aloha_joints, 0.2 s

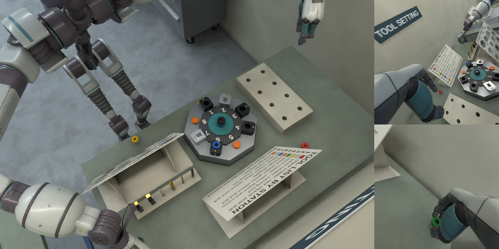R joints 120 56 -114 86 67 -39 46, 859 -410 86, 0 0 -100, 100 -2 0, 24, tips 22 36 153, 34 80 155, 9 81 154. L joints 108 61 -51 73 100 -90 -37, 772 506 433, 0 -1 -100, -65 76 -1, 25, tips 21 -26 153, 22 -90 155, 9 -54 92. Torso joints 454. Base. Camera 1031 -276 1164, -37 28 -89, 71 70 -7
[1.882, 1.071, -0.882, 1.272, 1.747, -1.578, -0.641, 0.21, 0.021, -0.026, 0.153, 0.022, -0.090, 0.155, 0.009, -0.054, 0.092, 2.090, 0.982, -1.995, 1.493, 1.164, -0.687, 0.804, 0.20, 0.022, 0.036, 0.153, 0.034, 0.080, 0.155, 0.009, 0.081, 0.154, 0.454, 0.000, 0.000, 0.000]

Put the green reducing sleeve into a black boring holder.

[1.880, 1.072, -0.882, 1.273, 1.747, -1.577, -0.641, 0.21, 0.021, -0.026, 0.153, 0.022, -0.090, 0.155, 0.009, -0.054, 0.092, 2.099, 0.942, -1.987, 1.569, 1.061, -0.766, 0.987, 0.07, 0.023, 0.047, 0.150, 0.033, 0.075, 0.154, 0.009, 0.074, 0.152, 0.454, 0.000, 0.000, 0.000]
